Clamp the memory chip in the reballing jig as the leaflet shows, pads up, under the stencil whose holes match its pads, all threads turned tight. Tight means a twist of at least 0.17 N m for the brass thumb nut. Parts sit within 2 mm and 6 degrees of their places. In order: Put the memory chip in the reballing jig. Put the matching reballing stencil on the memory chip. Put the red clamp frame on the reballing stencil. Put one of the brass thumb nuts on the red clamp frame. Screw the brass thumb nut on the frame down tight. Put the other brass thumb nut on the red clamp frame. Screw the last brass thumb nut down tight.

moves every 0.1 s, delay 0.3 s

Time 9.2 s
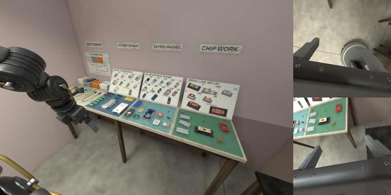C530 R640580284506566575596516478110e654554180 L434586335513596523592497461110e386486279

R501500499 B536498430
R501500499 L501500500 B538497425
B539497424
L501500500 B540497421
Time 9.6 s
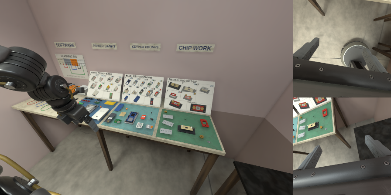C530 R640580284506566575596516478110e654554180 L435586335513596523592497461110e385486276

B539497424
B538497426
B536497429
B532498438
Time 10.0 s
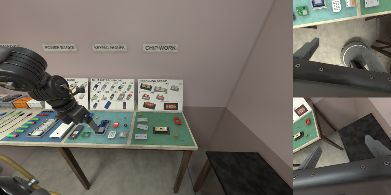C530 R640580284506566575596516478110e653554179 L435586335513596523592497461110e385486276

B529498446
B523499456
R499499499 B517499466
R498499499 B511499477
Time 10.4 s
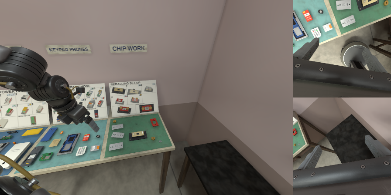C530 R640580284506566575596516478110e653554178 L435586335513596523592497461110e385486277

L498499498 B506500488
R498499501 L497500498
hold
hold
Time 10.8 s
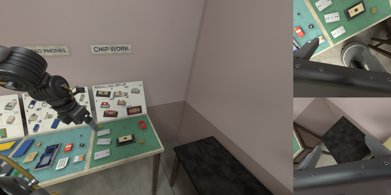C530 R640580284506566575596516478110e653554177 L435586335513596523592497461110e387486280

hold
hold
L499507501499494494460e479519504
L497515502497487488460e463536506
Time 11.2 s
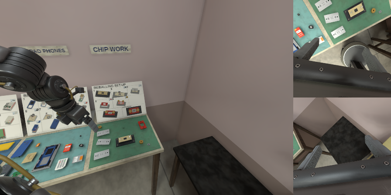C530 R640580284506566575596516478110e654554178 L434586335513596523592497461110e387486281

L494525504493480481460
L493530506491476476460
L497534505487473473460
L503536503484474473463
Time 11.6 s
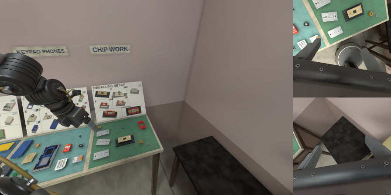C530 R640580284506566575596516478110e653554178 L433590335520595522595487471095e379493282

L515538500480476474500
L526539499478480476500
L537538496476484478500
L544535494477489481500
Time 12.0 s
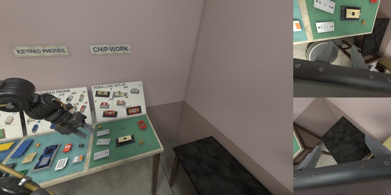C530 R640580284506566575596516478110e654554178 L433602337544588518589454506045e363515282

R500500501 L549530491478493485500
L552524488479496488500
L553516485480499491500
L554510483482502494500
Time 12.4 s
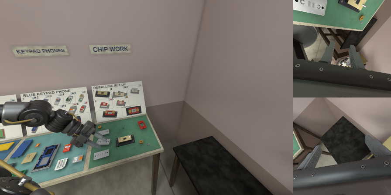C530 R640580284506566575596516478110e654554178 L449619335568573502564438545036e358537293

L555504481484504496500
R500500499 L556501480486506498500
L555499478488507501500
L553499477490508503500
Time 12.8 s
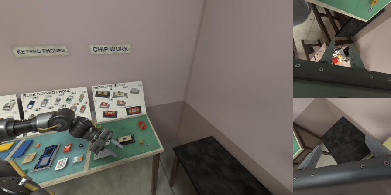C530 R640580285506566575596516478110e654554178 L470625329576562484557446561036e362567306

L551500474492509506500
L550501473495510510500e569521545
L548502472499512515500e580499552
L545502474503513519500e587477554
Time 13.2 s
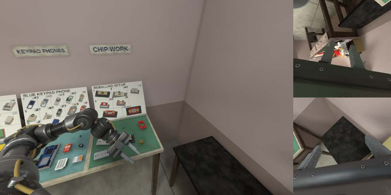C530 R640580284506566575596516478110e653554178 L492625320573560467564457564036e380591320

L534504485510513524500e589454550
L521505498517512527500e590436542
R500500500 L506504515523509528500e580422530
L497503528527506527500e571421516
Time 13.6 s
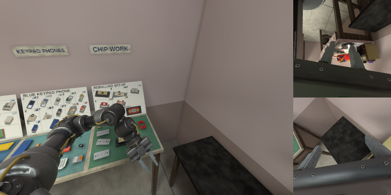C530 R640580284506566575596516478110e654554178 L508625311556570457579470554036e411593339

L491501541530503525500e562420505
L489500550532502522500e557425495
L488500558534500519500e551434488
L488498563535500516500e551443482
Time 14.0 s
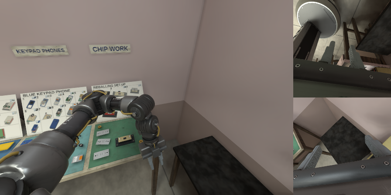C530 R640580284506566575596516478110e653554178 L513627314520595475592490537036e443565352

L487501564535499515500e551457479
L488504562534499513500e555469475
L490514549527499510500e552488477
L493521535519500507500e545503481
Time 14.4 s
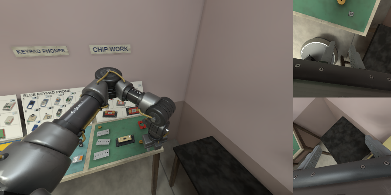C530 R640580285506566575596516478110e653554178 L508628340491596525594500535036e464540349

L496524519511500504500e536508485
L498520507e524506489
L499513500501500500500
hold
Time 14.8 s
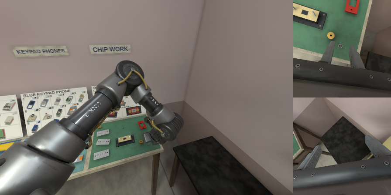C530 R640580285506566575596516478110e653554178 L504633358478580556593500536036e483532340

hold
hold
hold
hold
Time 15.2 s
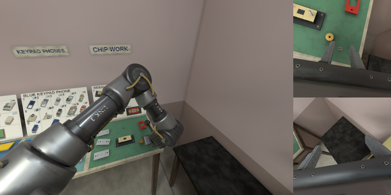C530 R640580284506566575596516478110e653554178 L504637359478579558593500536036e490534337

L500509501500500500487
L499519503
R500500500 L498526505
L498526505500499500500
L499521504
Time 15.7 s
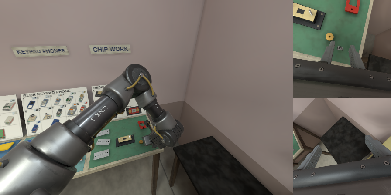C530 R640580284506566575596516478110e653554178 L504637359478579558593500536036e490535337

L500514502
L500508500
L500504500
hold
